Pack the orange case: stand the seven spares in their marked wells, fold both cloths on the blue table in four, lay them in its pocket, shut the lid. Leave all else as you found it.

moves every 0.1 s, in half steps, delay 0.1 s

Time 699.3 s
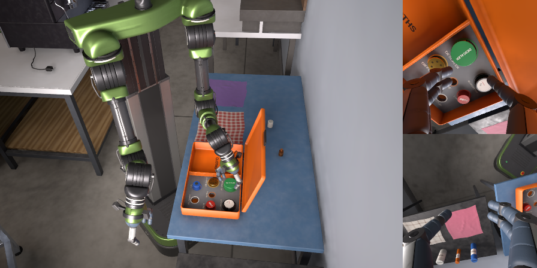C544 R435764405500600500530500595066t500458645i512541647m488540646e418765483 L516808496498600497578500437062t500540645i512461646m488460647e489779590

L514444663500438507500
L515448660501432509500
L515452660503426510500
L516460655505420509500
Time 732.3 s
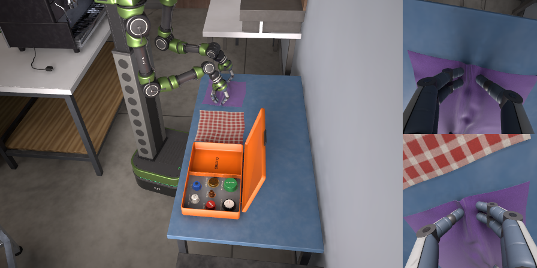C544 R512830658500600500408500538019t500482645i512518646m488518646e415780634 L522830710500600500600500491019t500518646i512482646m488483646e427776749

Rt500504500m500496500 Lt500495500i500504500m500504500
Rt500504501i500496501m500496501 Lt500495500i500504500m500504500
Rt500503501m500496501 Lt500495500i500504500m500504500
Rt500504500i500496500m500496500 Lt500495500i500504500m500504500
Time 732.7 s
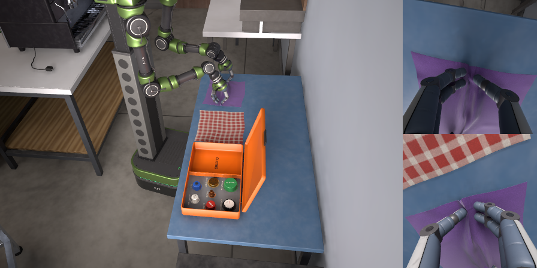C544 R512830658500600500408500538010t500486645i512514647m488514647e415780634 L522830710500600500600500491009t500513646i512486646m488487646e427776749

Rt500505500i500495500m500495500 Lt500495500i500504500m500504500
Rt500505500i500495500m500495500 Lt500495500i500504500m500504500
Rt500504500i500496500m500495500 Lt500495500i500504500m500504500
Rt500504500i500495500m500495500 Lt500495500i500504500m500505500
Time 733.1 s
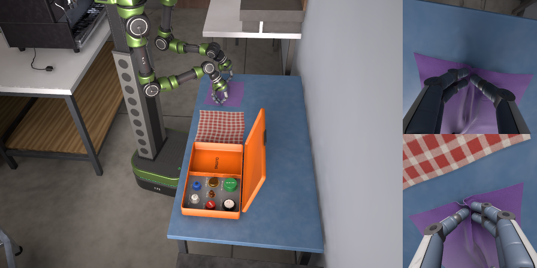C544 R512830658500600500408500538001t500491645i512510647m488509647e415780634 L522830710500600500600500491001t500509646i512490646m488490647e427776749

Rt500505500i500495500m500495500 Lt500494500i500505500m500505500
Rt500501500i500494500m500494500 Lt500498500i500505500m500506500
Rt500499500i500494500m500494500 Li500506500m500507499
Ri500493499m500493499 Lt500499498i500507499m500503499
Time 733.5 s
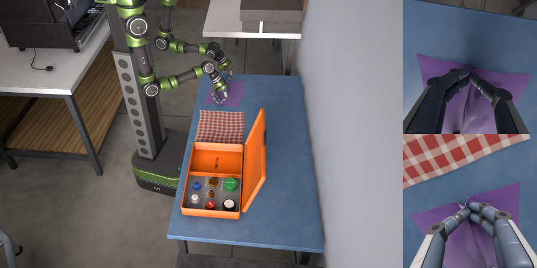C544 R512830658500600500408500538000t500491646i512506647m488505648e415780634 L522830710500600500600500491000t500509647i512492648m488492648e427776749

Rt500505498i500496498m500496498 Li500508499
Rt500514494i500491495m500490495 Lt500491496i500506497m500507497
Rt500522489i500486492m500485492 Lt500482492i500510494m500513494
Rt500523488i500483491m500483491 Lt500475487i500516491m500518491
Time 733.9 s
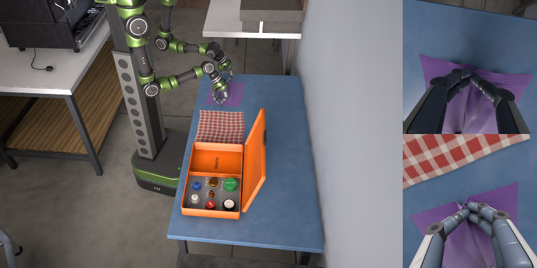C544 R512830658500600500408500538000t500492646i512505647m488504647e415780634 L522830710500600500600500491000t500509646i512494647m488493647e427776749

Lt500475487i500517491m500519491
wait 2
R496488496 L498486502
R496468496 L498466502
R498442496i500484492 L498442502
